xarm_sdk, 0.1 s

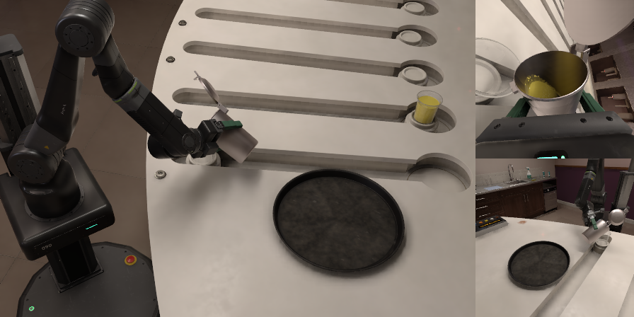R 213 492 114, -10 92 -39, 25 40 88, 86. Camera 1151 -82 1114, -60 38 -70, 54 84 0
arm.set_servo_cartesian([212.6, 491.6, 113.5, 113.9, -15.6, 179.2])
arm.set_gripper_position(664)

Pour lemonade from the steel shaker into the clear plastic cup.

arm.set_servo_cartesian([212.6, 491.4, 114.4, 113.8, -15.6, 179.2])
arm.set_gripper_position(587)
